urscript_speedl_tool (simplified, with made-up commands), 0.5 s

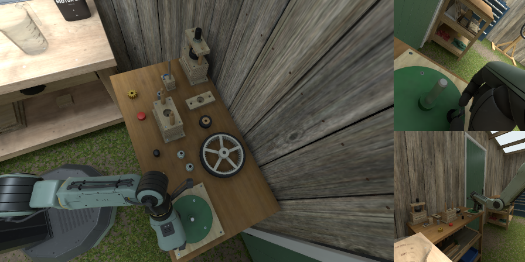R 7 735 -69, 3 100 0, 31 0 -95, 13, tips 22 33 129, 24 77 131, 8 53 87, -13 49 78. Camera 1563, 10 92 37, 99 -11 0

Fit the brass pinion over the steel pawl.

speedl(in_tool([0.000, 0.000, -0.018, 0.00, 0.00, 0.00]), a=5)
rq_move(222)
set_thumb([0.000, 0.003, 0.000])
set_index([0.000, 0.000, 0.000])
set_middle([0.000, 0.000, 0.003])
set_ring([0.000, -0.001, 0.002])
